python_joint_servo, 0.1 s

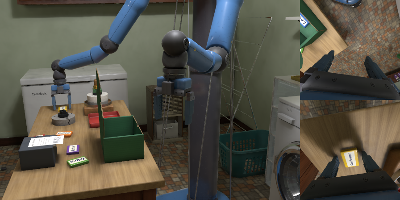R joints 65 29 46 11 -81 -118, 323 -637 866, 13 16 -98, -78 63 0, 70. L joints 2 21 92 -1 -108 1, 569 237 1043, 8 1 -100, -6 100 1, 94. Torso joints 838. Base. Camera 1320 716 1351, -77 -58 -27, -60 80 -2
right.servo_j([1.133, 0.504, 0.804, 0.190, -1.405, -2.066])
right.gripper.move(0.070)
left.servo_j([0.039, 0.367, 1.600, -0.010, -1.889, 0.019])
left.gripper.move(0.094)
torso.move(0.838)
base.move(0.000, 0.000, 0.000)

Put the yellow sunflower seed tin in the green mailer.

right.gripper.move(0.038)
